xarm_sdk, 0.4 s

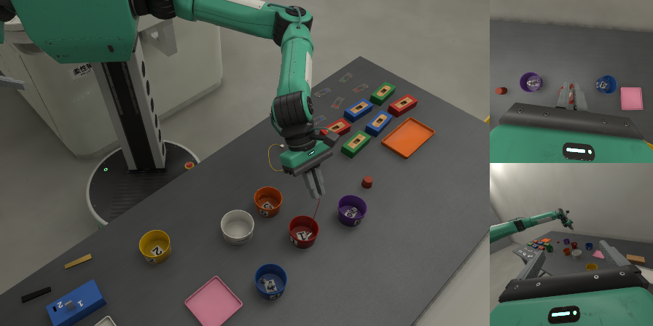R 548 -54 414, 23 97 -7, 97 -23 1, 110. L 692 630 224, 46 29 -84, 52 -85 -1, 9. Camera 1259 443 1010, -65 2 -76, 5 100 -1
right.set_servo_cartesian([548.0, -54.3, 414.2, 170.1, -85.8, 86.5])
right.set_gripper_position(850)
left.set_servo_cartesian([692.1, 629.8, 224.3, -179.4, -32.6, 31.2])
left.set_gripper_position(67)

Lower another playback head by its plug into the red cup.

right.set_servo_cartesian([548.2, -54.1, 414.1, 169.3, -85.9, 87.3])
left.set_servo_cartesian([668.8, 622.8, 177.9, -179.4, -33.0, 31.2])
left.set_gripper_position(0)
